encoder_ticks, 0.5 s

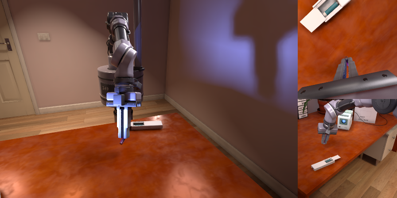R joints -39 64 56 -19 46 25, 599 428 813, 33 16 -93, -14 98 13, 9. Torso joints 63. Camera 963 692 1126, -84 -39 -38, -43 90 1
1609,2778,2680,1834,2569,2327,9,63

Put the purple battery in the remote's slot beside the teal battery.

1549,2726,2748,1751,2732,2758,8,63
